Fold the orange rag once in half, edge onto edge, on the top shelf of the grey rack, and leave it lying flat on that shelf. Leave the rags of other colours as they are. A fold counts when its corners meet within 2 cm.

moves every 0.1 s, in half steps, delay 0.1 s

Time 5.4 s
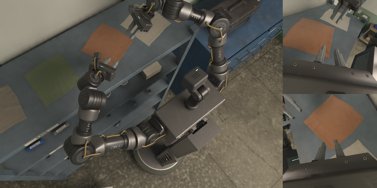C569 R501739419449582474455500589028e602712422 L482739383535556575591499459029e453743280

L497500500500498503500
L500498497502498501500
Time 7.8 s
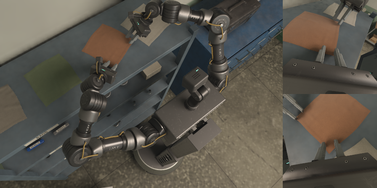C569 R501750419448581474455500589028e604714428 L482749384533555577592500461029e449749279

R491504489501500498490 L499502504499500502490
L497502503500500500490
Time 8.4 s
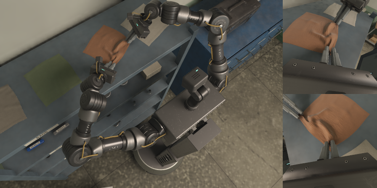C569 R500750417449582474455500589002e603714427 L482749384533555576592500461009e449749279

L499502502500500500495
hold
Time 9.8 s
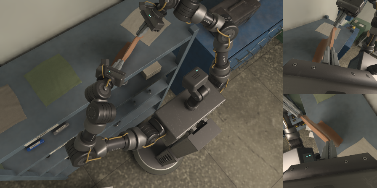C569 R513714404449582474455500589002e607705407 L495713369536541584592500461002e456739278

R515426479e457502451 L517424480
R495450496 L495448496
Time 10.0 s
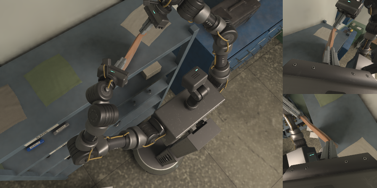C569 R515705401448582475456500590002e604705402 L497705366537538585592500460002e459736279

R469488515 L471486515496500502500
R451520530 L451520530490498502500
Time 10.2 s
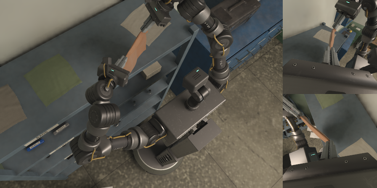C569 R514703401448582475455499590002e597707400 L496702367537539585592500460002e460733280

R439544538 L442542538489498504500
R441552536 L441552539489500504500e489510504
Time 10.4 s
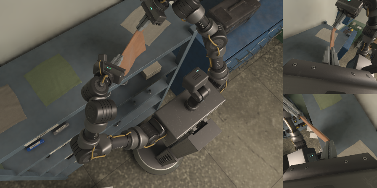C569 R508707405449582474456500590002e594709402 L490706370536542583592500461002e460733281

R449556530 L447556531490500505500
R454556524 L454556524490500505500
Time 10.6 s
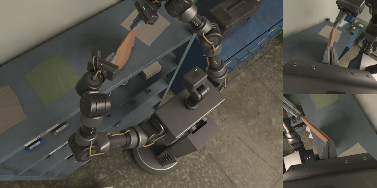C569 R502713409449582474455500590002e591711405 L484712375536546581592500460002e459734281

R456554521 L456556521489500507500
R454556524 L455556525488500505500
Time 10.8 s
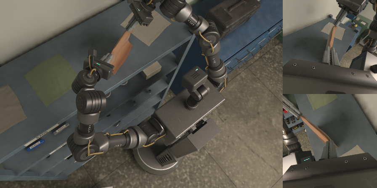C569 R497718410449582474455500589002e588712407 L479718376535550580592500460002e457736283

R453558528 L453556528489500504500
R454556529 L454554529489500504500
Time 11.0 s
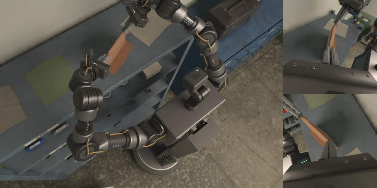C569 R492724413449582474455500589002e586715410 L475723379534553578592500460002e456737284

R470534520 L469536518
R489512507
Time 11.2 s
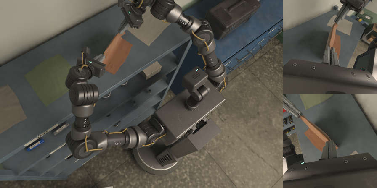C569 R488729416449582474455500589002e583717411 L470728382534556576592499460002e455737286

L504500495
hold
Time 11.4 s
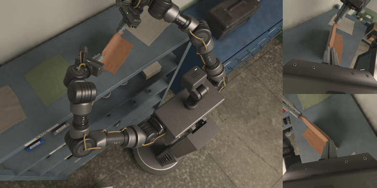C569 R488729416449582474455500590002e583717411 L470728382534556576592499460002e455737286

hold
hold
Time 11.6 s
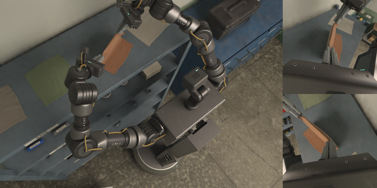C569 R489728415448582475455500590002e583717411 L471728381533556576592500460002e455737285

hold
R495502506 L495502506
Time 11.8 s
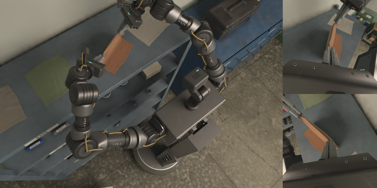C569 R489729415448582474455500590002e583717411 L471728381533556576592500460002e455737285

hold
hold
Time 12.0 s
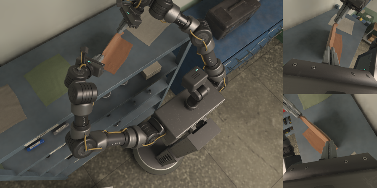C569 R488729416449582474456500590002e583717411 L470728382533556576592500460002e455737286

R504498498 L503498497
hold
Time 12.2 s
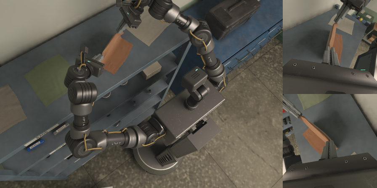C569 R488729416449582474456500590002e583717411 L470728381533556576592500460002e455737286

hold
hold
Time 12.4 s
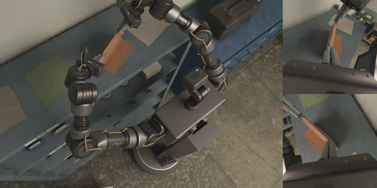C569 R489729416448582474455500590002e583717411 L470728381533556576592500460002e455737286

hold
hold
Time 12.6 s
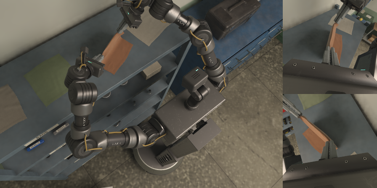C569 R488729416449582474455500590002e583717411 L470728382533556576592500460002e455737286

hold
R505520497 L507518495
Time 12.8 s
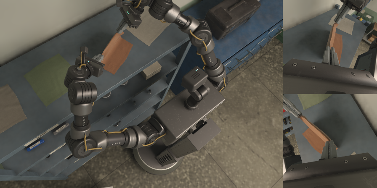C569 R488729416449582474455500590002e583717411 L470728382533556576592500460002e455737286

R512540495 L514540493
R525550489500498500500 L524552487500498500500
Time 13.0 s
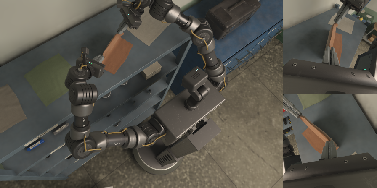C569 R489733415449582474456500590002e587715414 L471732381533556576592500460002e453741284

R537550484 L537550481
R544548479 L543548476500498500500
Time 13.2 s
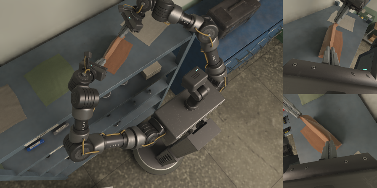C569 R492738414449582474455500589002e593714418 L474737379532556576592500461002e451745281

R545544478500498500500 L543546476500498500500
R534542484 L532542480
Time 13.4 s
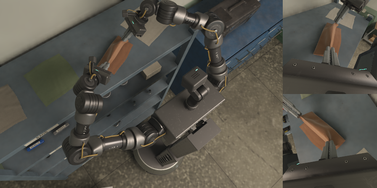C569 R497743411449582474454500589002e599713421 L479742377532556577592500462002e449749278

R518538491 L517538489
R501534498 L501534498
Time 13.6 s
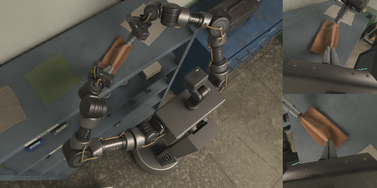C569 R499746410449582474454500589002e602713424 L482746375531556577593500462002e448752276

R493528505 L492528504
R493516505 L492516504e501506493
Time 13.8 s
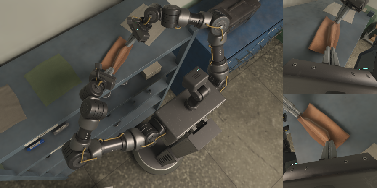C569 R499749411449582473454500589002e602713425 L481749376532556577593500462002e448754276

hold
hold
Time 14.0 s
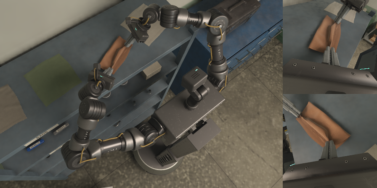C569 R498750411449582473454500589002e602714426 L480749376532555577592500462002e448754275

hold
hold
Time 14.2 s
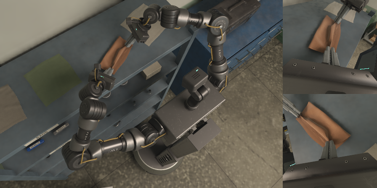C569 R499750410449582473454500589002e602714426 L481749375532555577592500462002e448754275

R499502507501500498526 L499502502497500500526
R502502510
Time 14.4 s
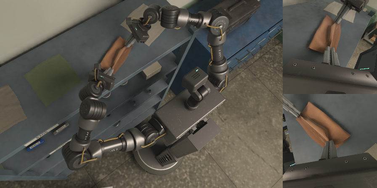C569 R499750411449582473454500589002e602714426 L481749376532555577592500462002e448754275

hold
L499502502500500500500
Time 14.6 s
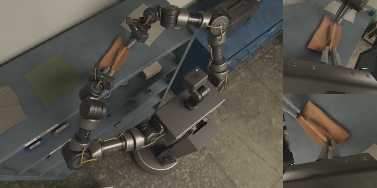C569 R499750412449582474454500589027e602714426 L481749375532556577592500462026e448754275

hold
R499502502
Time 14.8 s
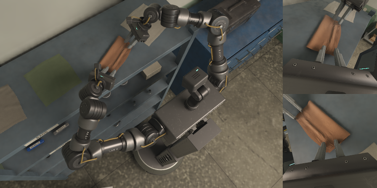C569 R499750412449582474454500589028e602714426 L481749376532556577592500462028e448754275

R499492502 L499492502
R502480501 L497478500
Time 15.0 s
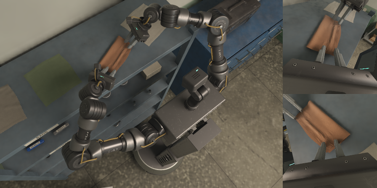C569 R499749412449582474454500589028e602714425 L481749376532556577592500462028e448754275

R506458502 L497458495
R515440507 L496442483
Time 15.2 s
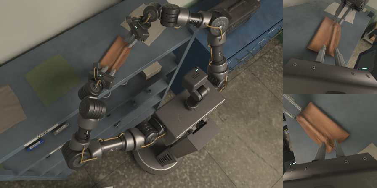C569 R499746412449582474454500589028e602713424 L480745375532556577592500462028e449752276

R527430512 L493432471
R537430515 L491430464
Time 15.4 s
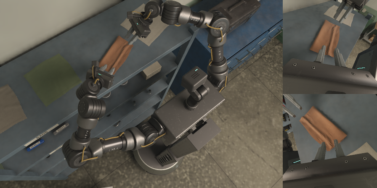C569 R501739413449582474454500589028e603711421 L479738373532556577592500462028e451748276

R537444515 L490444465
R530462514 L489460473
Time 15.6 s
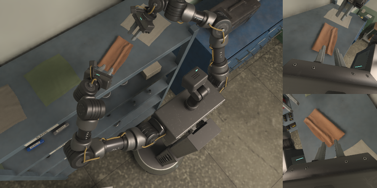C569 R505732415449582474454500589028e605710419 L478732369532556577592500462028e453744276

R515482510 L493482486
L495494496
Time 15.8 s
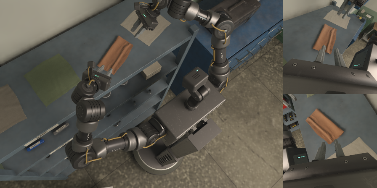C569 R508730416449582474454500589028e606709419 L477729367532556577592500462028e455743276

hold
hold
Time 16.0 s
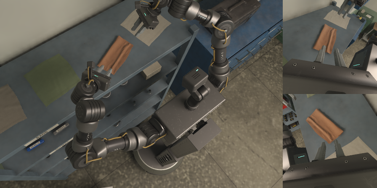C569 R507730416449582474454500589028e606709418 L477730367532556577592500462028e455743276

hold
R503500500
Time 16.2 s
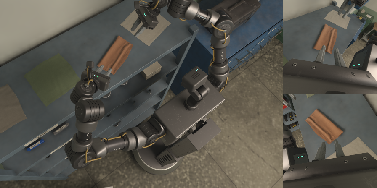C569 R507730416449582474454500589028e606709418 L477730367532556577592500462028e455743276

hold
R506500500 L503500500
